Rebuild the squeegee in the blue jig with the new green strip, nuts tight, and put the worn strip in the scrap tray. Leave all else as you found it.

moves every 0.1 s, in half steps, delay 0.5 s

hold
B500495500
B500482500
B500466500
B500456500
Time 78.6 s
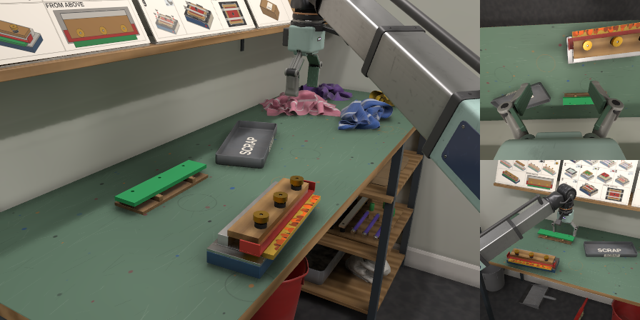C521 R535556497500600500449500414096e543509475

B500455500
B500464500
B500480499
hold
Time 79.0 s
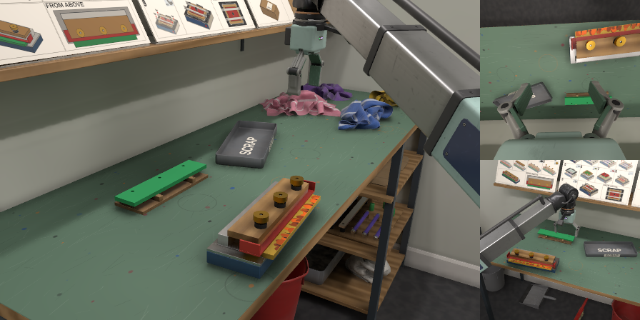C521 R537556501500600500449500414096e545509478

hold
hold
hold
hold
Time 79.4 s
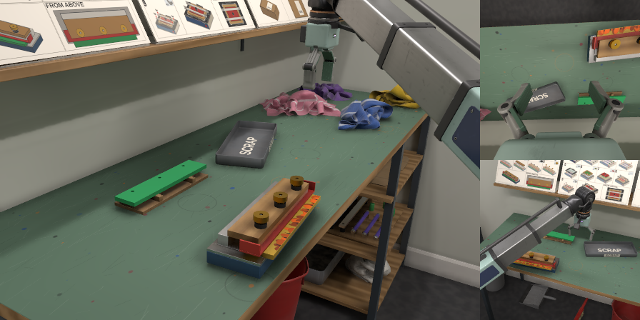C521 R546556516500600500449500414096e554509494

R500500498500502500500
R498506492500516500500
R495510485500536500492
R490520469500566500500
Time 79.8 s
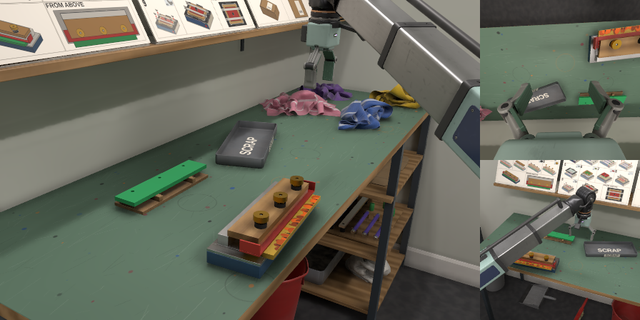C521 R546556516500600500449500414096e555509495

R487528458500594500485
R484536448500616500500
R482540442500628500493
R482540440500632500500
R482540440500634500494
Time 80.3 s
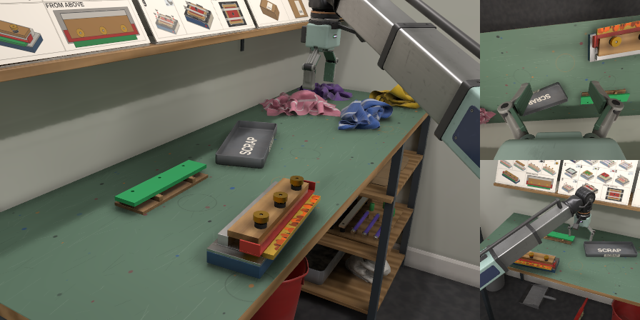C521 R546557515500600500442500419096e555509494

R482538440500634500500
R480540441500634500494
R482540440500634500500
R482540440500634502494
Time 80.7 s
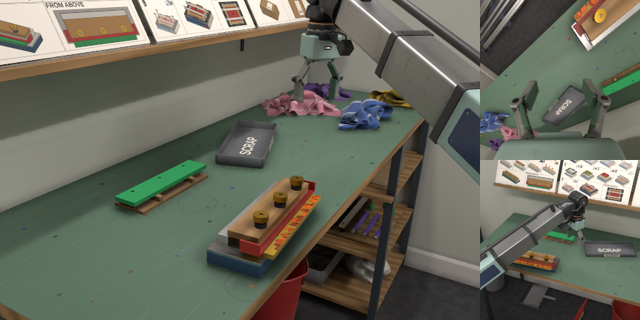C521 R544563507500600500405500468074e553515486

R482540438500634502500
R482540438500636502494
R482540440500636500500
R480540441500634500494
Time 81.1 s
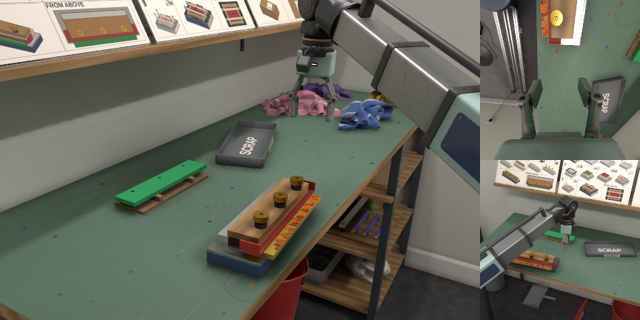C521 R541569498500600500407500536065e550521476

R483538444500628500500
R483534446500618500500
R487526458500594500500
R492518471500568502500
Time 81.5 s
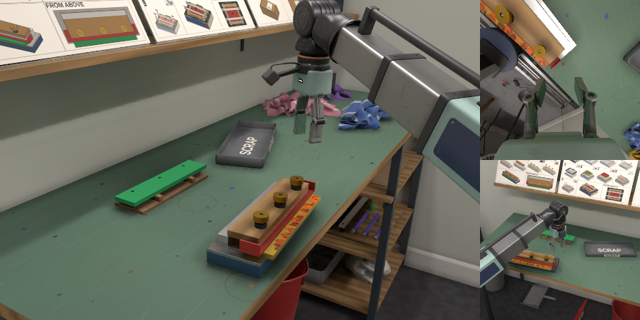C521 R537576486500600500470500595048e549527465

R495512485500538502500
R498506492500518500497
hold
R500500500
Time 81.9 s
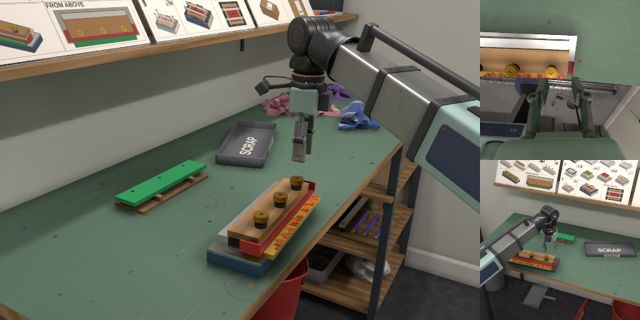C521 R534583476500600500544500590042e546533456

hold
hold
hold
hold
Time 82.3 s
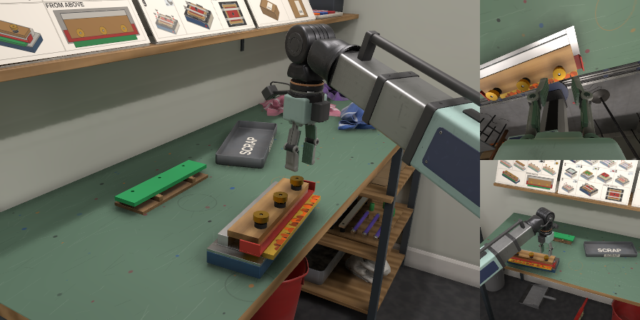C521 R533586473500600501569500572042e546536452

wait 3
R496506503
R495514503498498502500
R495528503
R496538503
R498540500500500500500
R500536500
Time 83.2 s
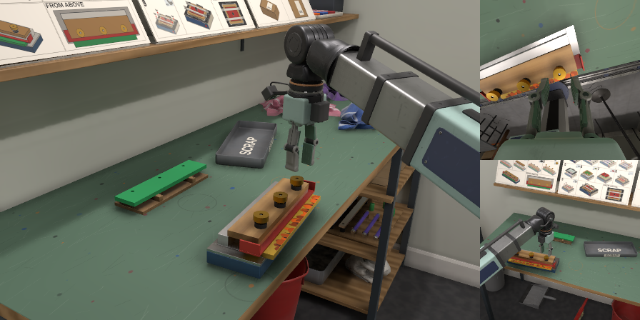C521 R533586472500600500570499572039e546536452

R500526500
R500514500
hold
hold
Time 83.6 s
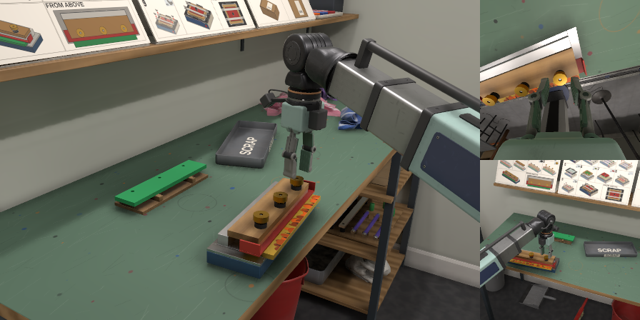C521 R532590473500600500569501572039e546539453

R500500500500500500482
hold
hold
hold
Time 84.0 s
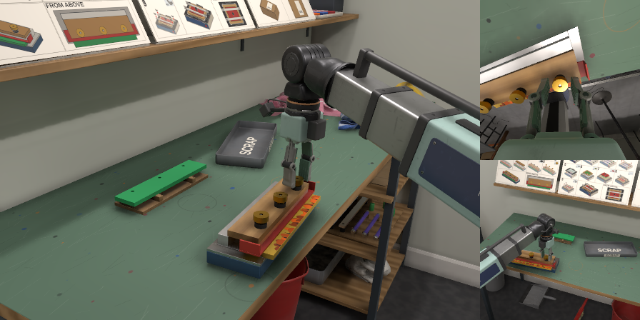C521 R532595473500600500569500572039e545543453

hold
hold
R500500500500500500495
hold
hold
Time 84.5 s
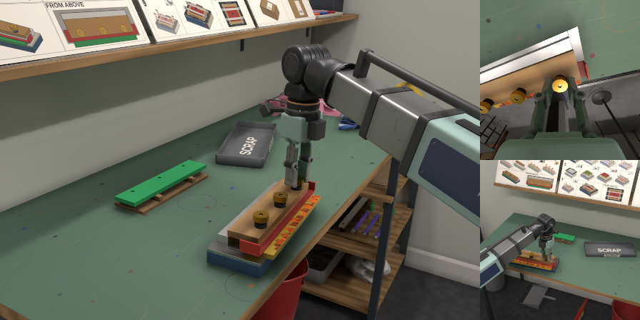C521 R532595473500600500569500572026e545543453

R500500500500470500500
R500500500500438500500
R500500500500398500500
R500500500500374500500
R500500500500358500500
R500500500500354500500
R500500500500352500500
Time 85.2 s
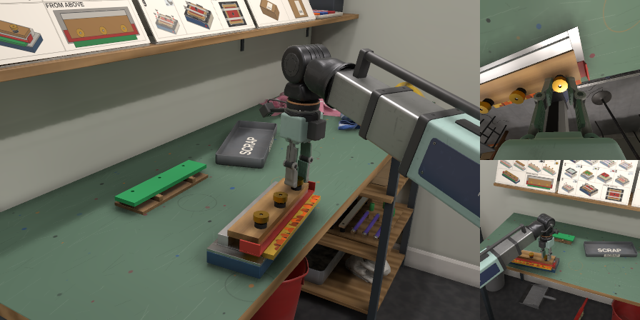C521 R532595473500600500567500574026e545543453

R500500500500352502500
R500500500500352502500
R500500500500352502500
R500500500500350500500
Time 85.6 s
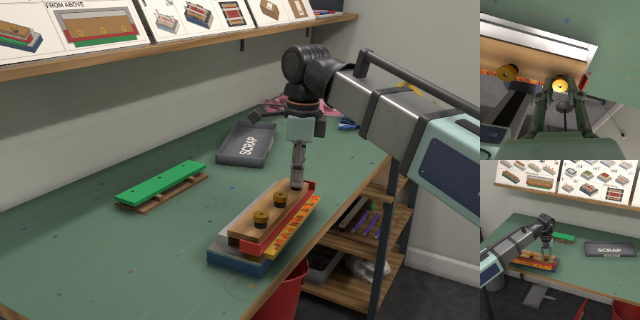C521 R532595473500600500506500600025e545543453

R500500500502350500500
R500500500500350500500
R500500500500352500500
R500500500500352500500
